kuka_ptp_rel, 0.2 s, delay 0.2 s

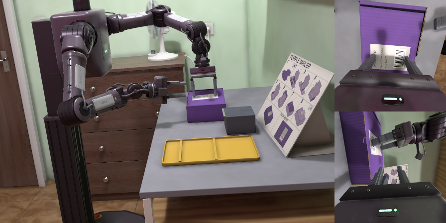R joints 0 42 -64 128 51 -19 -78, 453 -67 139, 95 28 -11, 10 3 99, 40. L joints 95 18 -105 78 -67 12 60, 545 22 88, 1 -21 -98, -100 3 -2, 84. Torso joints 766. Base. Camera 523 -1803 567, -8 95 -29, 99 6 -9

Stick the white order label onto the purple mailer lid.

L: GRIP(83.6)
